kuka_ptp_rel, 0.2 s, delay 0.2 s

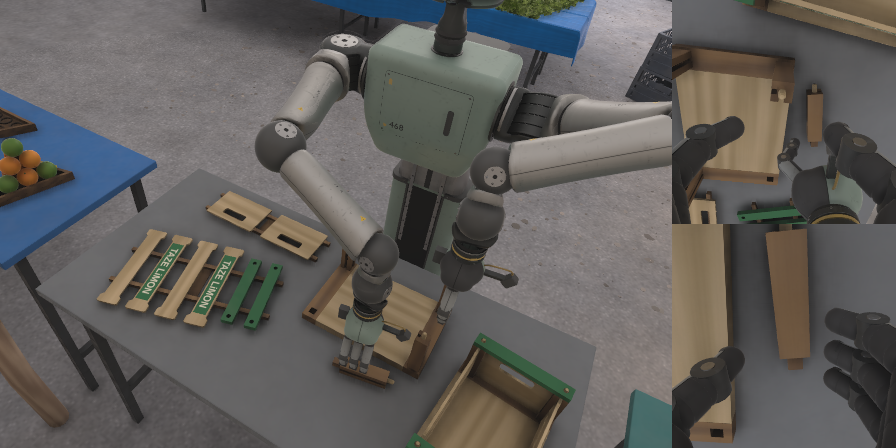R joints 88 -4 -107 76 -73 2 161, 500 74 887, 0 0 -100, 99 16 0, 53, tips 0 -36 144, 23 35 146, 0 35 146, -23 35 146. L joints 133 41 -128 127 -66 21 -9, 430 214 1074, -1 0 -100, 100 2 -1, 53, tips 0 36 145, 23 -95 136, 0 -35 146, -23 -103 129. Torso joints 789. Base. Camera 1062 263 1827, -65 -32 -69, -49 87 6

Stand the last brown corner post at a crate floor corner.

R: PTP_REL {A1 -2.35, A2 -0.48, A3 -1.44, A4 -2.68, A5 1.81, A6 -1.01, A7 -1.89}
R: GRIP(33.1)
R: SET_thumb({thumb_x 0.0, thumb_y 6.9, thumb_z 0.0})
R: SET_index({index_x 0.0, index_y -7.1, index_z 0.0})
R: SET_middle({middle_x 0.0, middle_y -6.9, middle_z 0.0})
R: SET_ring({ring_x 0.0, ring_y -7.1, ring_z 0.0})
L: PTP_REL {A1 0.03, A2 0.06, A3 0.00, A4 0.10, A5 -0.01, A6 -0.03, A7 0.04}
L: GRIP(53.6)
